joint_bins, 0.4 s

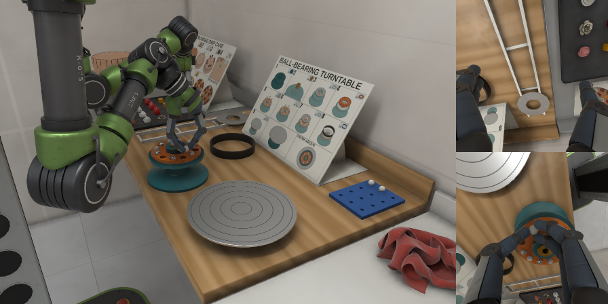R joints -40 -18 137 -36 -96 -129, 331 -95 125, 1 -1 -100, -93 37 -1, 4, tips 0 -11 145, 12 12 147, -12 8 146. L joints 0 10 109 -36 -98 -126, 533 281 131, 0 -1 -100, 42 91 -1, 126, tips 0 86 139, 12 -85 140, -12 -85 140. Torso joints 662. Base. Camera -58 -837 522, 51 73 -45, 82 -57 0

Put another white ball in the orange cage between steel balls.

93 122 125 124 126 146 0 128 128 128 128 128 128 128 128 128 128 128 128 128 128 128 255 128 128 128 128 128 128 128 128 128 128 128 128 128
